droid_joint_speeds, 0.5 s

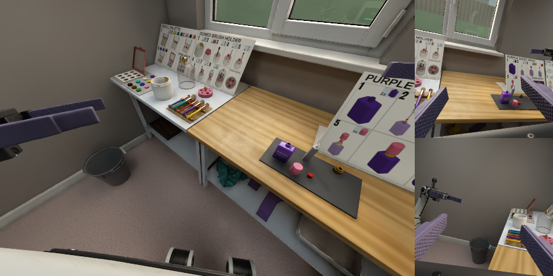R joints 26 46 32 109 -53 92 -22, 378 -273 356, 28 96 -7, 95 -28 -12, 128. L joints -8 34 57 141 -64 77 -2, 339 248 292, 63 -78 -7, -71 -60 36, 128. Torso joints 215. Base. Camera 149 10 444, 68 8 -73, 12 -99 0

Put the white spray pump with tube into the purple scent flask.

[0.00, 0.00, 0.00, 0.00, 0.00, 0.00, 0.00, 0.00, 0.00, 0.00, 0.00, 0.00, 0.00, 0.00, 0.00, 0.00, 0.000, 0.000, 0.000, -0.586]
